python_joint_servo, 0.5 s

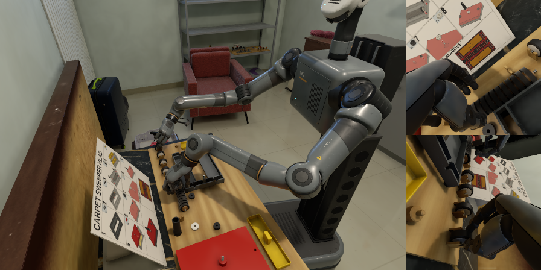R joints 37 27 -12 59 82 -52 -106, 750 -217 53, 66 11 -74, 8 97 21, 2, tips 16 32 124, 24 58 125, 6 44 65, -13 42 58. L joints 43 32 -51 86 25 -75 62, 657 112 69, -10 0 -100, -98 -15 9, 46, tips 17 -16 124, 26 -78 125, 6 -78 125, -13 -40 67. Torso joints 632. Base. Camera 633 766 748, -10 -82 -56, -99 13 -3
right.servo_j([0.647, 0.470, -0.205, 1.036, 1.437, -0.905, -1.855])
right.gripper.move(0.002)
right.move_thumb(0.016, 0.032, 0.124)
right.move_index(0.024, 0.058, 0.125)
right.move_middle(0.006, 0.044, 0.065)
right.move_ring(-0.013, 0.042, 0.058)
left.servo_j([0.751, 0.552, -0.889, 1.502, 0.433, -1.316, 1.090])
left.gripper.move(0.046)
left.move_thumb(0.017, -0.016, 0.124)
left.move_index(0.026, -0.078, 0.125)
left.move_middle(0.006, -0.078, 0.125)
left.move_ring(-0.013, -0.040, 0.067)
torso.move(0.632)
base.move(0.000, 0.000, 0.000)

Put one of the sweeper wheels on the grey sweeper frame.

right.servo_j([0.648, 0.469, -0.205, 1.035, 1.438, -0.905, -1.856])
right.gripper.move(0.000)
right.move_thumb(0.018, 0.038, 0.122)
right.move_index(0.024, 0.052, 0.123)
left.servo_j([0.740, 0.545, -0.896, 1.483, 0.418, -1.291, 1.098])
left.move_thumb(0.017, -0.015, 0.124)
left.move_ring(-0.014, -0.040, 0.066)
